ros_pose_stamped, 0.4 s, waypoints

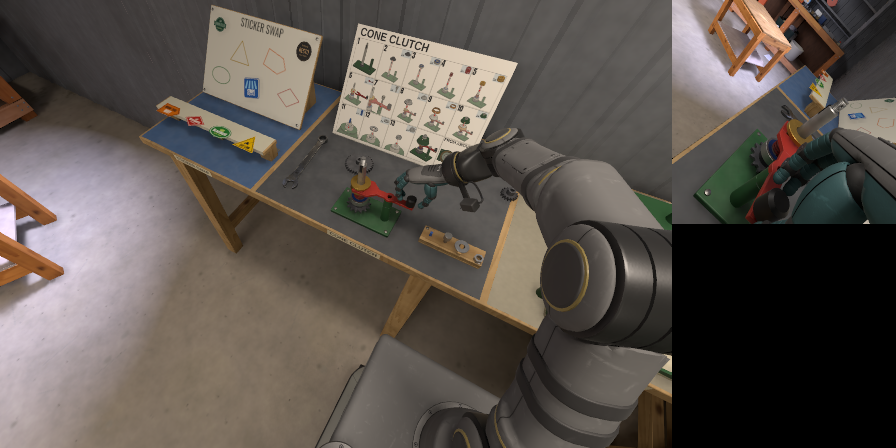R 439 256 939, -2 7 -100, 0 100 7, 34, tips 12 15 104, 17 62 105, 3 62 105. Base. Camera 1 195 1459, 48 28 -83, 50 -87 0
pose: {position: {x: 0.4386, y: 0.2556, z: 0.9395}, orientation: {x: 0.001, y: -0.999, z: -0.034, w: 0.011}}
gripper: {position: 0.0341}
thumb: {thumb_x: 0.0121, thumb_y: 0.0152, thumb_z: 0.1043}
index: {index_x: 0.0170, index_y: 0.0623, index_z: 0.1051}
middle: {middle_x: 0.0029, middle_y: 0.0617, middle_z: 0.1052}
base: {forward: 0.0000, left: 0.0000, turn_left: 0.000}

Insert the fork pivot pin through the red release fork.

pose: {position: {x: 0.4389, y: 0.2556, z: 0.9459}, orientation: {x: 0.001, y: -0.999, z: -0.034, w: 0.011}}
gripper: {position: 0.0343}
thumb: {thumb_x: 0.0123, thumb_y: 0.0148, thumb_z: 0.1043}
index: {index_x: 0.0173, index_y: 0.0631, index_z: 0.1049}
middle: {middle_x: 0.0037, middle_y: 0.0628, middle_z: 0.1052}
base: {forward: -0.0001, left: 0.0000, turn_left: 0.000}
